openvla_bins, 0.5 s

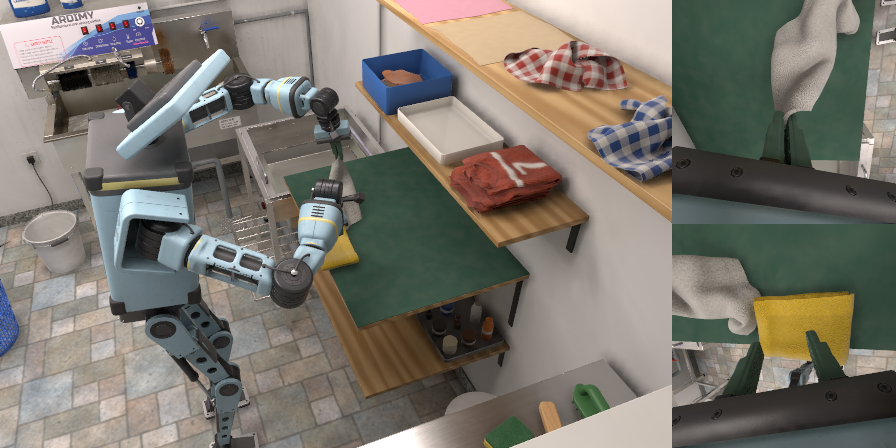R -1 2 1694, 9 44 90, 43 79 -43, 50. L 10 -228 1849, 22 72 66, -97 13 18, 3. Base. Camera 2092, -5 -77 -64

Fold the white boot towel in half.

128 128 128 128 128 128 116 118 126 96 126 121 123 0 128 128 128
